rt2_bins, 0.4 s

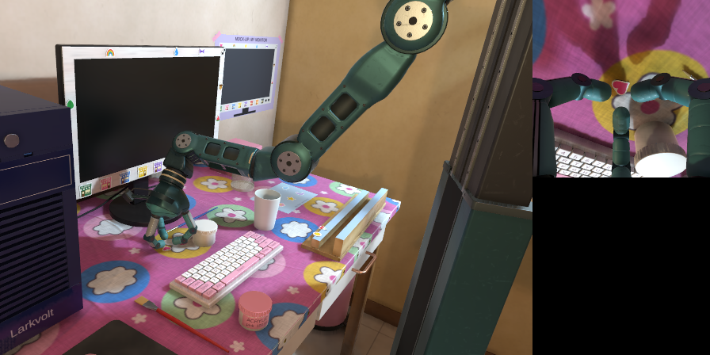R 533 -12 15, 0 -1 -100, -29 -96 1, 23, tips 0 -20 136, 17 10 136, -17 10 136. Base. Camera 188 798 548, 14 -92 -36, -98 -19 11

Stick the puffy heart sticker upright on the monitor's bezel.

0 128 129 125 128 128 128 213 128 128 128 128 128 128 128 128 128 128 128 128
